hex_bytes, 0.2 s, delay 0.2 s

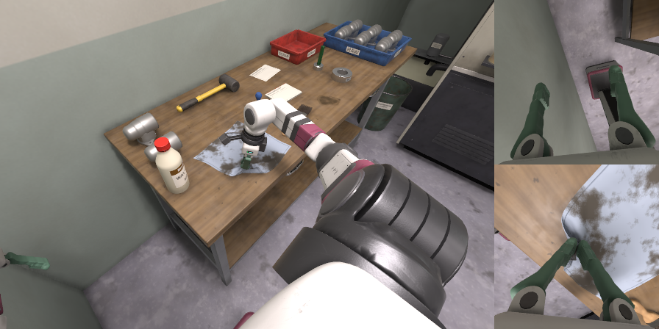R -5 586 495, -17 99 1, 10 1 99, 2. L -517 558 124, 0 100 0, 69 0 72, 100. Camera 626, 0 77 64, 100 0 0

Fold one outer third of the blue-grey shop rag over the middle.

7889597A9800800800FFF800800800800800800000
